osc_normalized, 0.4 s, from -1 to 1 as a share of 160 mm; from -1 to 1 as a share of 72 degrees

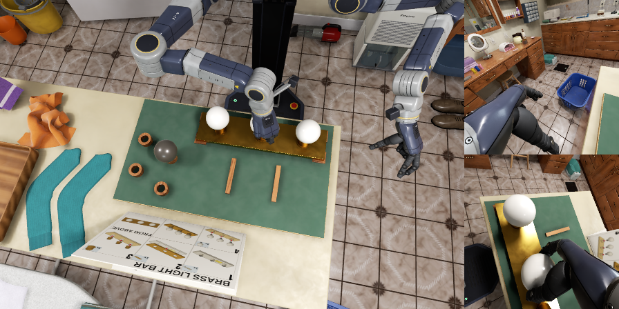R 419 11 1000, -38 -26 -89, 73 51 -46, 74, tips 16 0 125, 24 89 126, 7 89 125, -10 43 56, -22 42 51. L 504 396 1016, 31 -29 -91, -67 -74 1, 96, tips 15 11 124, 24 -102 126, 6 -104 125, -10 -40 66, -21 -39 60. Base. Camera 840 16 1895, -32 -10 -94, -13 99 -6

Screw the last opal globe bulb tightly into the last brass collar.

[0.010, -0.023, -0.003, -0.001, -0.001, -0.711, -0.22, 0.000, 0.000, 0.000, 0.000, 0.000, 0.000, 0.000, 0.000, 0.000, 0.000, 0.000, 0.000, 0.000, 0.000, 0.000, 0.000, 0.000, 0.000, 0.000, 0.000, 0.000, -1.00, 0.000, 0.000, 0.000, 0.000, 0.000, 0.000, 0.000, 0.000, 0.000, 0.000, 0.000, 0.000, 0.000, 0.000, 0.000, 0.000, 0.000, 0.000]
